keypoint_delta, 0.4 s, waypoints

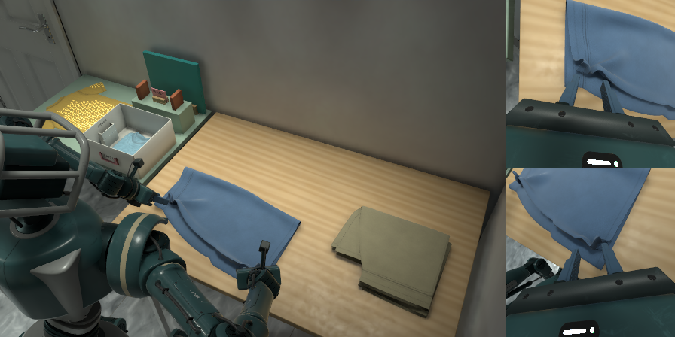R -67 1090 723, -15 71 69, 99 8 13, 40. L -376 1094 1016, 48 79 39, 74 -12 -67, 40. Base. Camera 1958, -4 69 72, 100 6 0

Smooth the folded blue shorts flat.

R506453503494510486494520480 L505452508483517481478521474 B500500500
